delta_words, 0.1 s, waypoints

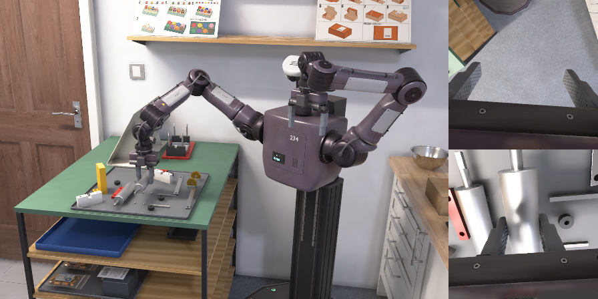R -307 706 1653, 0 100 0, 99 0 -15, 39. L 271 395 1375, 0 100 0, 70 0 -72, 110. Base. Camera 779, 1 33 95, 100 -2 0

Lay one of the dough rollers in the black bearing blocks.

R right 13 up 36 away 62 tipaway 0 close 39 L right 0 tipaway 0 B500500500
